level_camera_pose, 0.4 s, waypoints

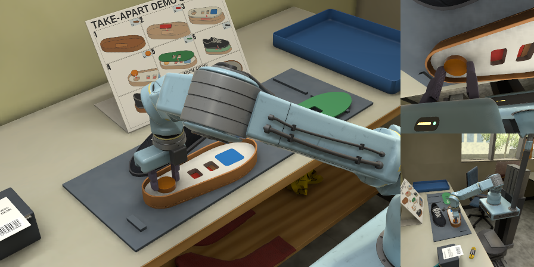R -102 765 983, 0 100 0, 83 0 56, 41. Base. Camera 812, -3 56 83, 100 6 0
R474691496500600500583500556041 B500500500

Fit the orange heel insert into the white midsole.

R474693496500600500583500556057
